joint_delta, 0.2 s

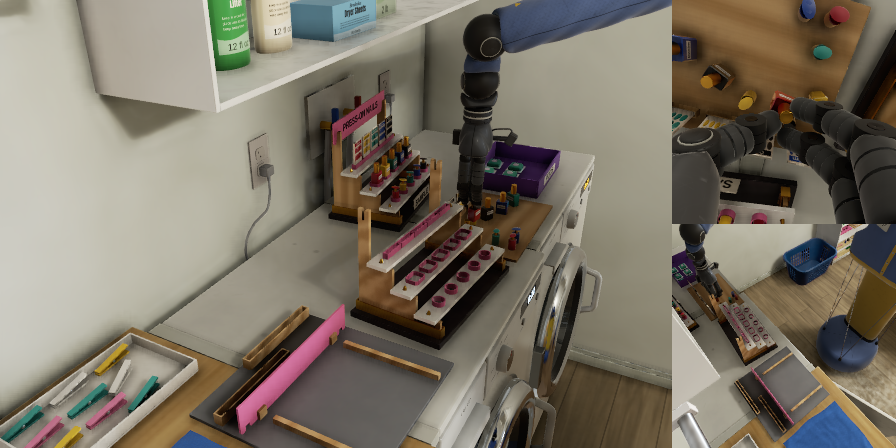R joints 105 43 -122 79 -71 15 23, 882 -451 100, 0 0 -100, -21 98 0, 0, tips 0 -14 176, 15 15 178, -15 4 176. Torso joints 738. Camera 431 815 720, 48 -75 -46, -85 -53 -4

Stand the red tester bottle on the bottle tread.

R532509511550472506522499t500503499i500495499m500500500
